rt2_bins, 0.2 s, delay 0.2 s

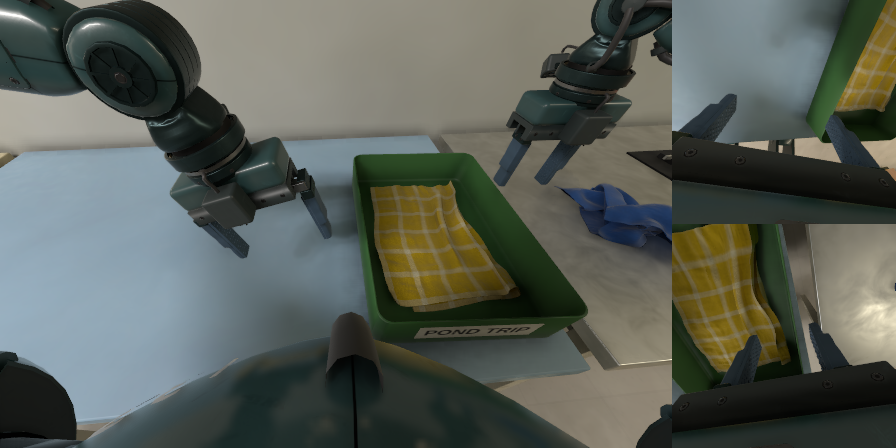R 447 -277 944, -1 0 -100, 12 -99 0, 60. L 311 86 931, 5 -30 -95, 9 -95 30, 110. Base. Head 3 47. Camera 109 4 1178, 68 4 -73, 5 -100 0

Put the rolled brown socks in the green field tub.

0 110 122 131 128 128 128 117 125 173 127 136 129 128 0 128 128 128 128 128
